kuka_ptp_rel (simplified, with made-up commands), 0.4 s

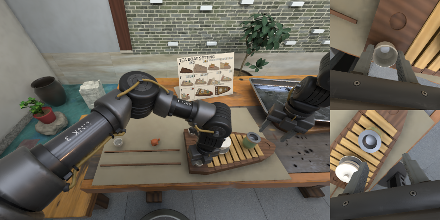R joints 123 59 -126 119 -76 12 2, 432 -414 216, -1 0 -100, -59 -81 0, 64. L joints 88 -23 -107 82 -74 0 29, 375 -142 75, 0 0 -100, 23 -97 0, 41. Torso joints 739. Base. Head 1 46. Camera 130 1 656, 69 2 -72, 3 -100 0

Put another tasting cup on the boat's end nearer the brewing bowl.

R: PTP_REL {A1 -9.84, A2 -13.04, A3 0.71, A4 -16.56, A5 6.84, A6 0.61, A7 -1.72}
R: GRIP(59.7)
L: PTP_REL {A1 -0.43, A2 -0.19, A3 -0.45, A4 -0.27, A5 0.25, A6 -0.31, A7 -0.05}
L: GRIP(55.1)
SET_torso({t1 3.0})
